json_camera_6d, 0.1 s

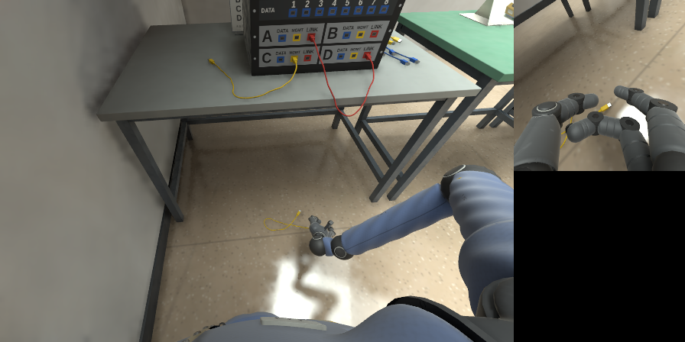R 331 272 1136, 31 -12 94, 73 67 -15, 0, tips 0 -13 168, 15 34 178, -15 -25 119. Base. Head -7 49. Camera 1202, 0 -65 -76
{"arm": {"position": [0.331, 0.272, 1.136], "rotation": [0.615, -0.732, -0.293, 0.725, 0.671, -0.153], "gripper": 0.000, "thumb": [0.000, -0.013, 0.168], "index": [0.015, 0.034, 0.178], "middle": [-0.015, -0.025, 0.119]}, "base": [0.000, 0.000, 0.000], "head": [-0.126, 0.862]}

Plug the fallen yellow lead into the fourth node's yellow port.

{"arm": {"position": [0.331, 0.283, 1.149], "rotation": [0.616, -0.731, -0.292, 0.725, 0.672, -0.152], "gripper": 0.000, "thumb": [0.000, -0.013, 0.169], "index": [0.015, 0.035, 0.178], "middle": [-0.015, -0.025, 0.119]}, "base": [0.000, 0.000, 0.000], "head": [-0.126, 0.862]}
